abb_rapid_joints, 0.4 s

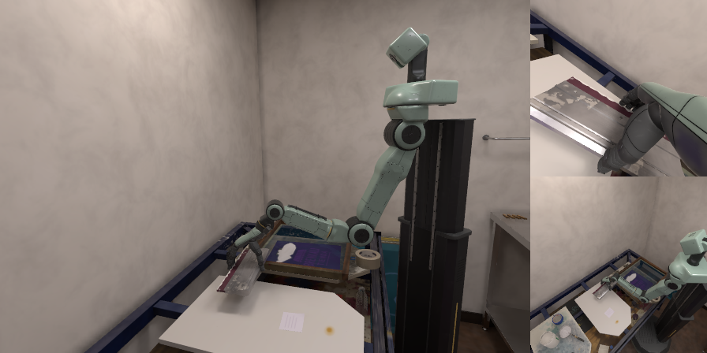R joints 29 17 95 -1 -77 13, 628 -269 93, 5 12 -99, 77 -63 -3, 115, tips 19 -9 148, 27 126 148, 5 127 148, -16 126 146. Torso joints 808. Camera 1008 742 671, -42 -89 -19, -90 44 -4
MoveAbsJ [28.5,17.3,95.5,-0.6,-77.0,13.1], vmax, fine, tool0;
g_MoveTo 115.2;
Set_thumb [19.3,-9.2,147.6];
Set_index [26.6,126.3,148.0];
Set_middle [5.2,127.0,148.4];
Set_ring [-15.9,126.4,145.8];
Set_torso [807.6];

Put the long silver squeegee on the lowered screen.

MoveAbsJ [38.0,9.0,107.0,4.0,-80.5,5.8], vmax, fine, tool0;
g_MoveTo 101.3;
Set_thumb [17.2,14.9,149.7];
Set_index [25.9,105.8,152.3];
Set_middle [6.1,118.9,149.4];
Set_ring [-15.0,119.3,147.5];
